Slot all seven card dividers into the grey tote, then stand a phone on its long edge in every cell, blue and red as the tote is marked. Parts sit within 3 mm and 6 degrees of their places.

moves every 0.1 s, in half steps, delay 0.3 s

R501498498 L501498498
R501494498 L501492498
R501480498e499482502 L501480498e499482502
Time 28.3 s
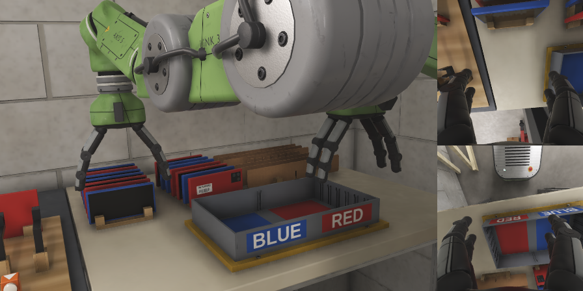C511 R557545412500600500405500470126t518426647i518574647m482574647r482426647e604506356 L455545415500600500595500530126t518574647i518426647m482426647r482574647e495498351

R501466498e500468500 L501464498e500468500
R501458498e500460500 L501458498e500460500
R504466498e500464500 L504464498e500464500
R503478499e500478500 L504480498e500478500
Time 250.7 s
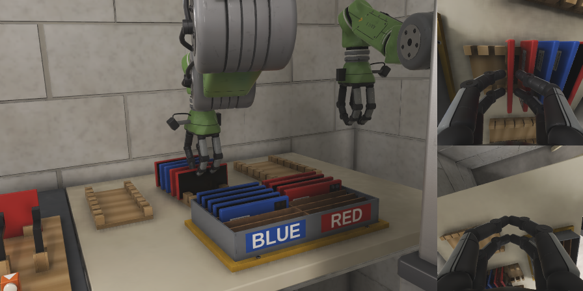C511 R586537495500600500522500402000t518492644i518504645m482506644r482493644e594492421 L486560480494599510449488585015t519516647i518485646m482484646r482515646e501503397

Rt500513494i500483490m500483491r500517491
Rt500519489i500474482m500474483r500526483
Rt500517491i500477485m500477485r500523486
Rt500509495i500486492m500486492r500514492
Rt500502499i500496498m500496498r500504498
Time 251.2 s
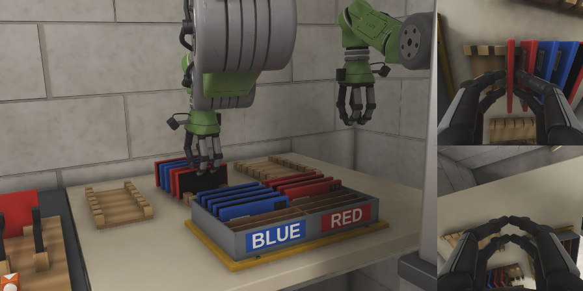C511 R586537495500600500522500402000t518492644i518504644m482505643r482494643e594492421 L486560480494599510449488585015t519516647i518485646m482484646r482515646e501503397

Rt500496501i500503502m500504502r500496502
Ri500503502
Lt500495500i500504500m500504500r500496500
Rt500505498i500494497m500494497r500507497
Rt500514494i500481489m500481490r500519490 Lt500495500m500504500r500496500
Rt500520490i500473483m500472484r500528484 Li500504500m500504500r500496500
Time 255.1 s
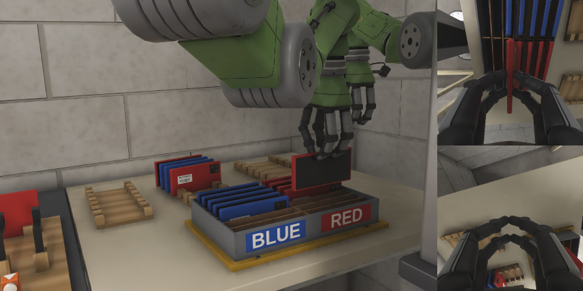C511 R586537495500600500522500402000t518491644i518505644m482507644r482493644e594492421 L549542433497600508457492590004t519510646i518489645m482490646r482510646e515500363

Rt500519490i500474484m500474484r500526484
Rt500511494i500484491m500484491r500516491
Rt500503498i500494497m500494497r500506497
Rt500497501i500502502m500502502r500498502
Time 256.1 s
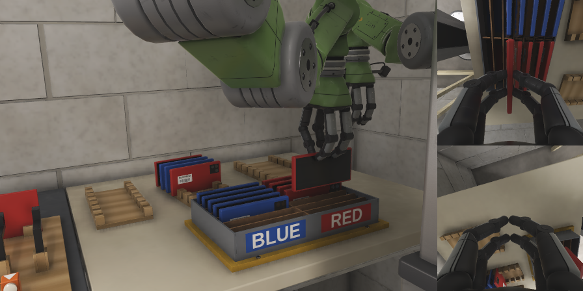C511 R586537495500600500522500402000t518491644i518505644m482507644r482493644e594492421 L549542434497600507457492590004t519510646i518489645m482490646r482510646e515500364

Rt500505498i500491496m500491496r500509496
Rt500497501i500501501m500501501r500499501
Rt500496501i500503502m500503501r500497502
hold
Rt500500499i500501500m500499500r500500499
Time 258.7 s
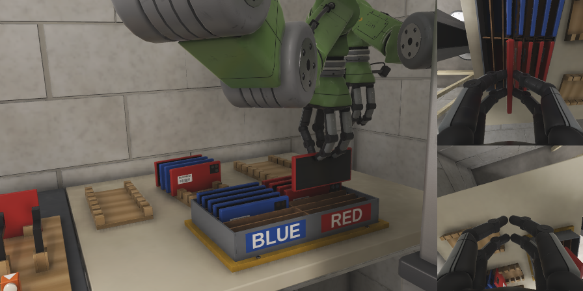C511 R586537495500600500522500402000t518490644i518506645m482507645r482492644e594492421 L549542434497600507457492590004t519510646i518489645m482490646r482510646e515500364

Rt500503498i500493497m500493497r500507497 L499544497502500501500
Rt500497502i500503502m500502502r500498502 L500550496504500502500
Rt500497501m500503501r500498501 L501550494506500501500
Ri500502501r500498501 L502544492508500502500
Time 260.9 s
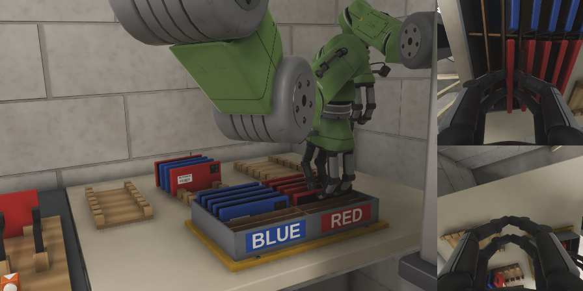C511 R586537495500600500522500402000t518493644i518504644m482506643r482495643e594492421 L549561433494599514458484589008t518512646i518488646m482488646r482512646e513509359

Rt500512494i500483490m500483490r500517491 Lt500501500r500501500
Rt500519489i500474482m500474482r500526483 L499496497
Rt500515492i500479487m500479487r500521487 L498494499
Rt500507496i500489494m500488494r500511494 L497490501e503504504
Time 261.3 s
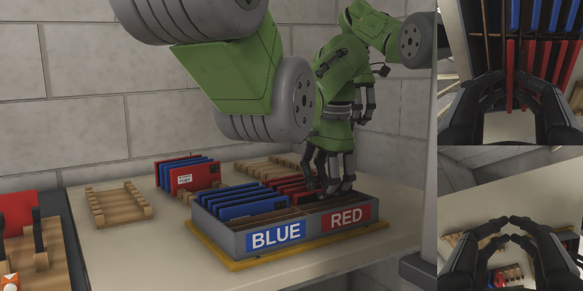C511 R586537495500600500522500402000t518491644i518505645m482507645r482493644e594492421 L549561433494599514458485589011t518514645i518486645m482486645r482513646e513509359

Rt500499500i500499500m500498500r500501500 L498486504
Rt500497502i500503502m500503502r500497502 L498478504
Rt500497501 L499466502
L485468508t500501501i500500501m500499501r500501501
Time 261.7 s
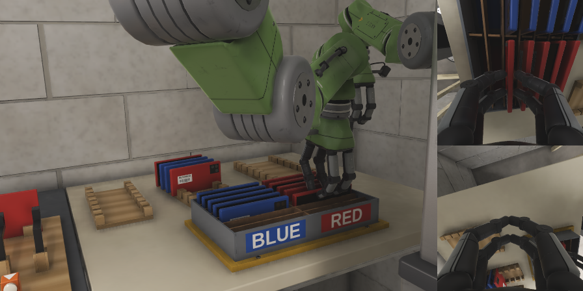C511 R586537495500600500522500402000t518493643i518504643m482505643r482494643e594492421 L549560433494599514458484589012t518514646i518486645m482486645r482514646e513510360

Rt500508496i500489494m500489494r500511494 L463482527i500499501
Rt500517492i500477487m500477487r500523487 L439494546500498500500t500501501m500498501r500502501
Rt500519490i500475483m500474483r500526484 L425498558498496499500t500501500r500501500
Rt500512495i500484491m500483491r500517491 L418496563498496499500i500499500
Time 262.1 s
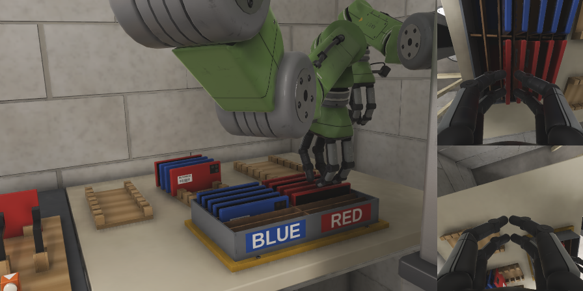C511 R586537495500600500522500402000t518490644i518506645m482507645r482492644e594492421 L547554435494599514458484589013t518514646i518486646m482486646r482514646e514508361

Rt500504498i500493497m500493497r500507497 L417496565500496500500
Rt500497502i500503502m500502502r500497502 L418496563502496501500
Rt500497501m500502501 L418496561500494500500
L418496561
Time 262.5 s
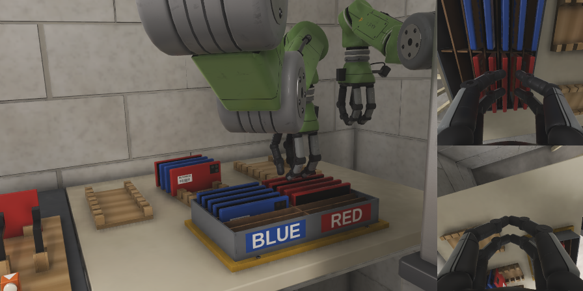C511 R586537495500600500522500402000t518493643i518504644m482505643r482495643e594492421 L531554448494599512456486589015t518515646i518485646m482484646r482515646e513508369

Rt500504498i500495497m500496497r500504497 L418496563500496500500
Rt500513494i500482490m500483491r500517491 L418496563499496502500
Rt500520489i500473482m500474483r500526483 L419494566501494503500
Rt500515492i500478486m500479487r500521487 L419496564502494501500
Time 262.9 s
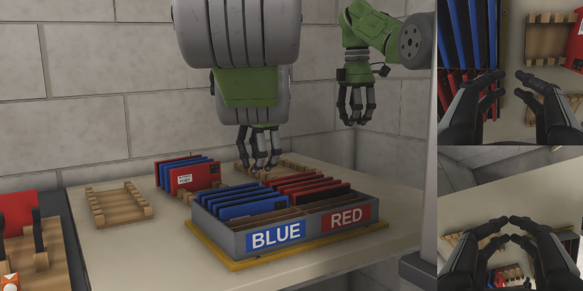C511 R586537495500600500522500402000t518490645i518506645m482507644r482492645e594492421 L514553461495599511453488587015t518516646i518484646m482484646r482516646e510506380

Rt500508496i500488493m500489494r500512494 L418498563
Rt500500499i500498500m500499500r500502500 L422500559500496500500
Rt500497501i500503502m500503502r500497502 L432500552
L446502541502498501500
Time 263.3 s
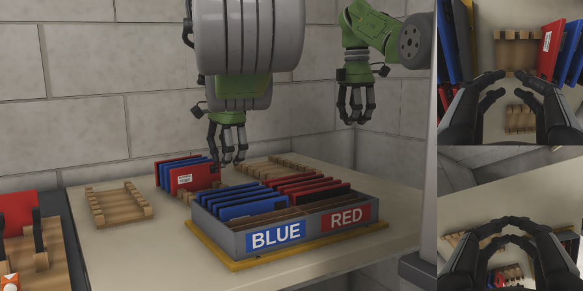C511 R586537495500600500522500402000t518493643i518503644m482505643r482495643e594492421 L499553473494599510450489586015t518516646i518484646m482484646r482516646e506503391

L461502531
Rt500508497i500489494m500489495r500511495 L479500517
Rt500517492i500477486m500477487r500523487 L491498505
Rt500519489i500474482m500474483r500526483 L498498499
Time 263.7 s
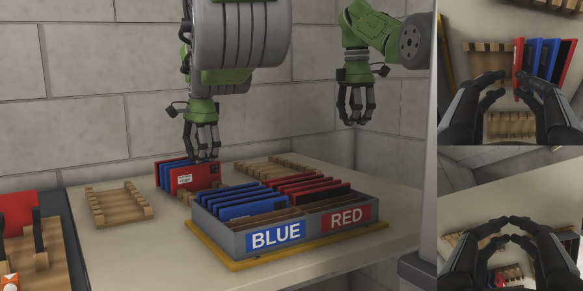C511 R586537495500600500522500402000t518490644i518506645m482508645r482492644e594492421 L484554485495599509448490585015t518516646i518484646m482484646r482516646e499497404

Rt500511494i500483490m500483490r500517490
Rt500504498i500492497m500493497r500507497
Rt500497501i500502501m500502501r500497501
Rt500497501m500502501
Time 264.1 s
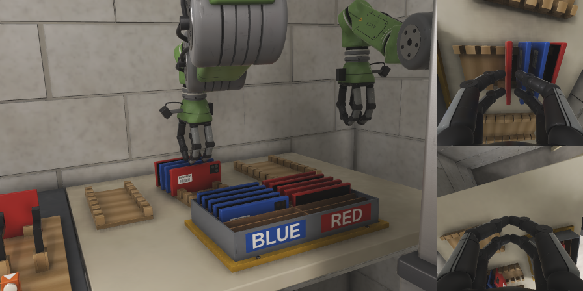C511 R586537495500600500522500402000t518494643i518504644m482505643r482495643e594492421 L482554487494599509448489585015t518516646i518484646m482484646r482516646e498497405

Rr500498501
Rt500503498i500496498m500496498r500505498
Rt500512494i500483491m500483491r500517491
Rt500519489i500474483m500474483r500527483
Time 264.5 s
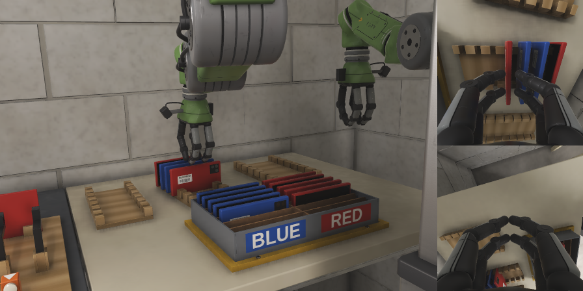C511 R586537495500600500522500402000t518490645i518506645m482507644r482492644e594492421 L482554487494599510448489585015t518516646i518484646m482484646r482516646e498497405

Rt500514493i500480488m500479488r500521488
Rt500507497i500490495m500489495r500511495
Rt500499500i500499500m500499500r500501500
Rt500497501i500503501m500503501r500497501
Ri500503501
hold
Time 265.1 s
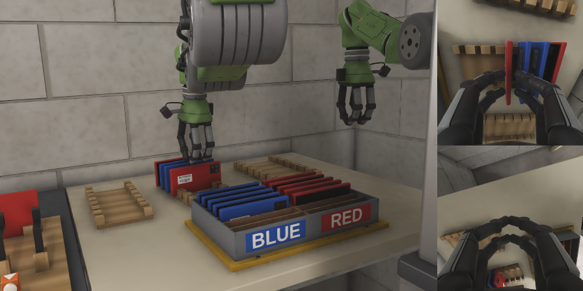C511 R586537495500600500522500402000t518493643i518504644m482505643r482494643e594492421 L482554487494599510448489585015t518516646i518484646m482484646r482516646e498497405

Rt500509496i500488494m500488494r500512494
Rt500517492i500476486m500476487r500524487
Rt500519490i500474483m500474484r500526484
Rt500511495i500484491m500484492r500516492
Rt500503499i500494498m500494498r500506498
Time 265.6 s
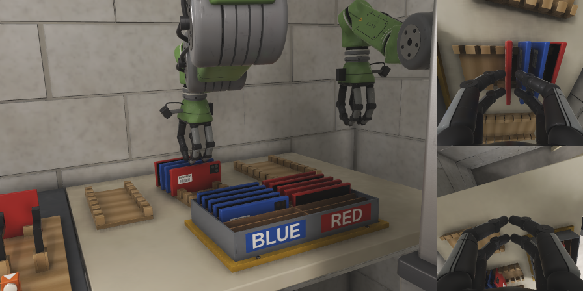C511 R586537495500600500522500402000t518492643i518504644m482505643r482494643e594492421 L482554487494599510448489585015t518516646i518484646m482484646r482516646e498497405

Rt500497501i500502502m500502502r500498502
Rt500497501i500503501m500502501r500498501
hold
Rt500505498i500493496m500493496r500507496
Rt500514493i500480489m500481489r500519489
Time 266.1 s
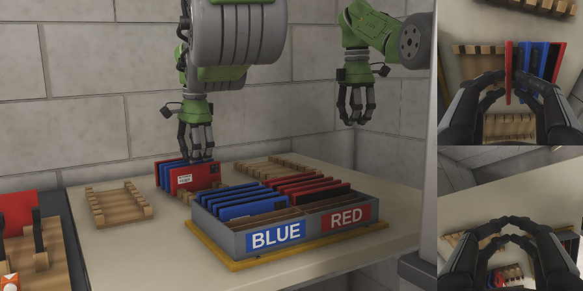C511 R586537495500600500522500402000t518491644i518505645m482507645r482493644e594492421 L482554487494599510448489585015t518516646i518484646m482484646r482516646e498497405

Rt500519489i500473483m500474483r500526483
Rt500512494i500483491m500483491r500517491
Rt500505498i500493497m500493497r500507497
Rt500498501i500503502m500503502r500497502
Rt500498501
hold
Rt500505497i500493496m500492496r500508496
Rt500514493i500481489m500480489r500520490
Rt500518490i500475483m500474484r500526484
